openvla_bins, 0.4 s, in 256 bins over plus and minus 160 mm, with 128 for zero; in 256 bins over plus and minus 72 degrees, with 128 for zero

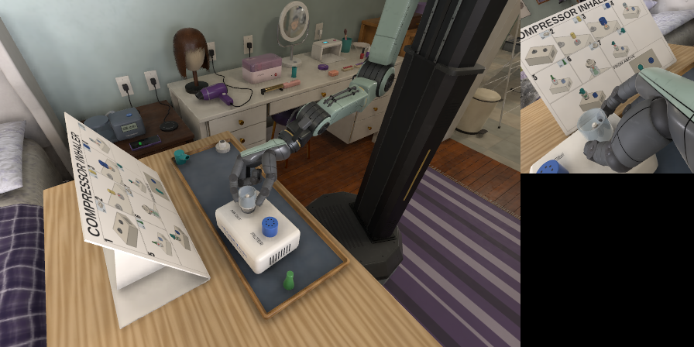R -29 58 650, -19 96 -22, -97 -14 20, 21, tips 29 27 149, 32 80 150, 8 54 76, -13 52 68. Camera 574, 0 -75 -66

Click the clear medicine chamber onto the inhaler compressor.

128 118 118 127 128 129 13 128 128 128 128 128 128 128 128 128 128 128 128
